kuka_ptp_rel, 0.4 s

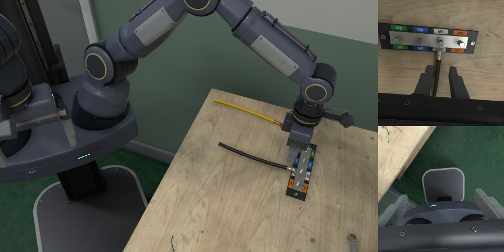R joints -45 23 -2 83 -14 88 45, 377 3 303, 0 0 -100, 0 -100 0, 110. L joints 34 33 -12 73 -3 62 1, 431 559 75, 5 -8 -100, 70 -70 9, 26. Torso joints 516. Camera 842 101 796, -62 26 -74, 39 92 0

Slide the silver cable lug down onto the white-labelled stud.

R: PTP_REL {A1 0.00, A2 0.08, A3 0.00, A4 -0.08, A5 0.00, A6 0.02, A7 -0.01}
L: PTP_REL {A1 -1.76, A2 -4.60, A3 -0.34, A4 0.78, A5 -0.90, A6 3.98, A7 0.96}
